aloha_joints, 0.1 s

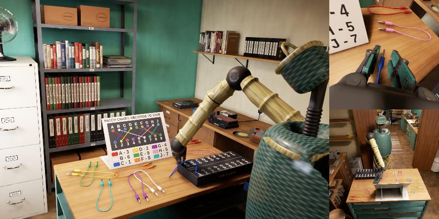R joints 124 -11 22 95 -98 -52 -41, 863 -42 859, 60 -48 -64, -61 -79 1, 31. Torso joints 599. Camera -450 802 1575, 85 -46 -26, -46 -88 5
[2.161, -0.189, 0.388, 1.663, -1.707, -0.916, -0.713, 0.27, 0.599]

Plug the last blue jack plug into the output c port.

[2.152, -0.193, 0.384, 1.658, -1.711, -0.913, -0.707, 0.27, 0.599]
